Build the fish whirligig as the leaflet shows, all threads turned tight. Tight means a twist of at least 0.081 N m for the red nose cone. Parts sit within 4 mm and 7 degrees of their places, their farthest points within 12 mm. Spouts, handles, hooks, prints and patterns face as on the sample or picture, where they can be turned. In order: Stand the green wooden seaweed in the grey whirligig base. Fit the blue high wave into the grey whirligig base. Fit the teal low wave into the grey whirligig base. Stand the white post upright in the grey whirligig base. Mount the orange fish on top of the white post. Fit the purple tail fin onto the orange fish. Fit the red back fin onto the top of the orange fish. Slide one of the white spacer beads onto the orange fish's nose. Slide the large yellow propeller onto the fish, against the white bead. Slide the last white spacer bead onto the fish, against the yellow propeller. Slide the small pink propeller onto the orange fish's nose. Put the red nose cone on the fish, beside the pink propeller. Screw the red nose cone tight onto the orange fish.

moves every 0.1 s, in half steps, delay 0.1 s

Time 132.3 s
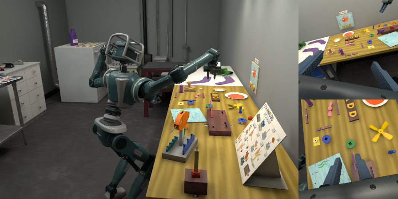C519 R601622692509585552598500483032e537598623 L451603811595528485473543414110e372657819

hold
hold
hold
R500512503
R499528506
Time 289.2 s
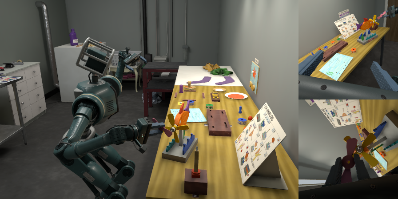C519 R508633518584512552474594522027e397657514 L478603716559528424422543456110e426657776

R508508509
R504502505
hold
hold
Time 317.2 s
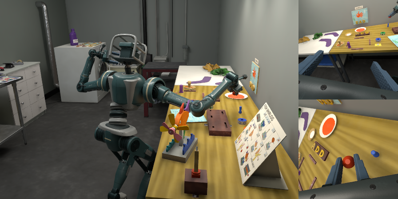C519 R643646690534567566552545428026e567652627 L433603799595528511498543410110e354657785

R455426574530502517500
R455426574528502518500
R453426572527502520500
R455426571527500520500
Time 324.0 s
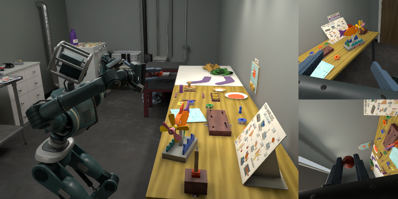C519 R506571518585504552492600504026e391600480 L452603677559528424422543455110e399657737

hold
hold
hold
hold
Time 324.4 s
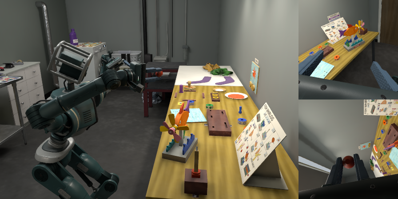C519 R506571518585504552492600504026e391600480 L452603677559528424422543455110e399657737

hold
hold
hold
hold
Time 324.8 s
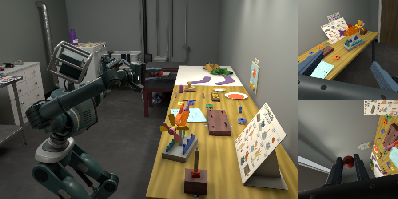C519 R506571518585504552492600504026e391600480 L452603677559528424422543455110e399657737

hold
hold
R500512500
R500528500
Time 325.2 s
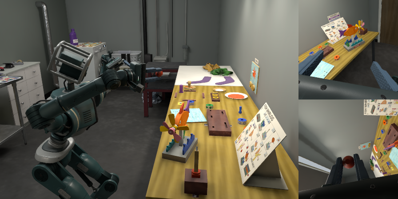C519 R506571519585504552492600504026e391600480 L452603677559528424422543455110e399657737

R499552498
R499572498
R500588500
R500602500500502500500
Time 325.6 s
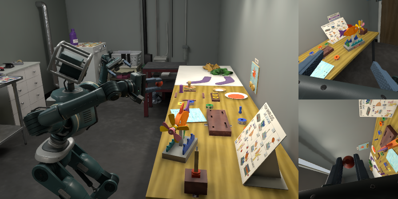C519 R506584518586504552492600505026e389605477 L452603677559528424422543455110e399657737

R497608500
R497608500
R499610498
R499608498
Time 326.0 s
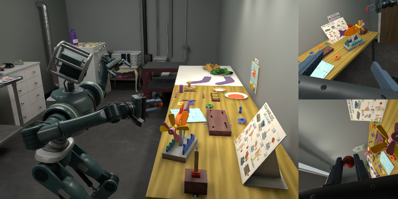C519 R505608518586504551493600505026e386617473 L452603677559528424422543455110e399657737

R499606498500502500500
R502602499
R507592502
R512576505497500500500
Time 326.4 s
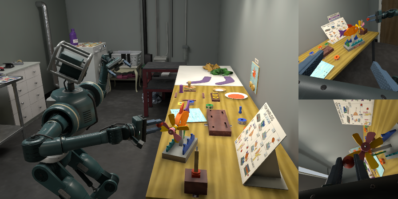C519 R506631518587504550493600505026e385629471 L452603677559528424422543455110e399657737

R517554512
R521534513498500501500
R519518510
R512508508
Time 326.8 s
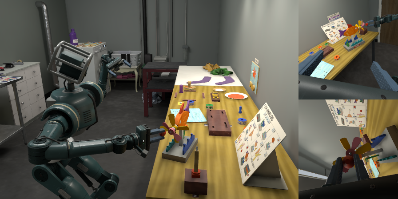C519 R509641520587504550493600504026e389632471 L452603677559528424422543455110e399657737

R507500505
hold
R500500500
hold
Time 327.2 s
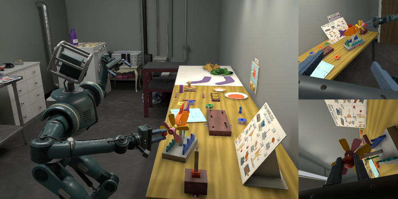C519 R511641521587504550493600504026e392631471 L452603677559528424422543455110e399657737

hold
hold
hold
R501500502
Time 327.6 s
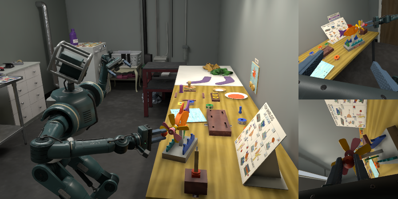C519 R511641521587504550493600504026e391631471 L452603677559528424422543455110e399657737

hold
hold
hold
hold
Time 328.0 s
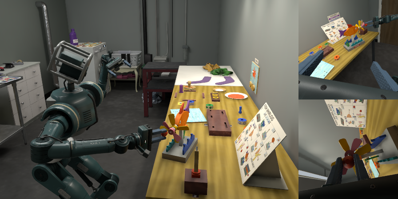C519 R511641521587504550493600504026e392631472 L452603677559528424422543455110e399657737

hold
hold
hold
hold
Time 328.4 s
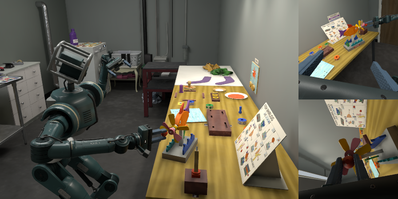C519 R511641521587504550493600504026e392631472 L452603677559528424422543455110e399657737

hold
hold
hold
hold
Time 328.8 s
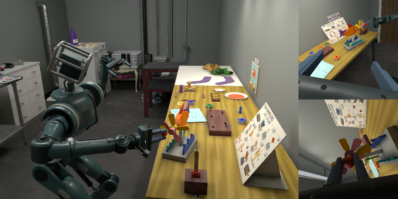C519 R511641521587504550493600504026e392631472 L452603677559528424422543455110e399657737

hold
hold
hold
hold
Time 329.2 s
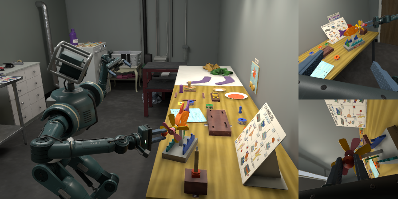C519 R511641521587504550493600504026e392631472 L452603677559528424422543455110e399657737

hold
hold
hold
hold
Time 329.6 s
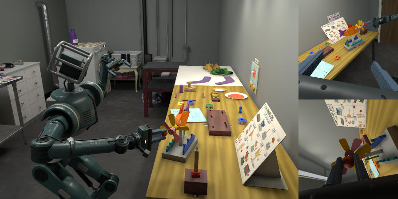C519 R511641521587504550493600504026e392631472 L452603677559528424422543455110e399657737

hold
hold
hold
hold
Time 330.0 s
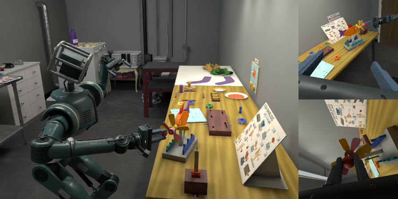C519 R511641521587504550493600504026e392631472 L452603677559528424422543455110e399657737

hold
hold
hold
R503500497
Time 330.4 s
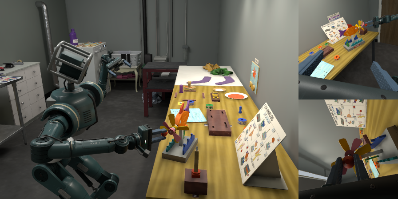C519 R511641521587504550493600504026e392631472 L452603677559528424422543455110e399657737

R507502496
R509502495500502500500
R511502494
R511502494
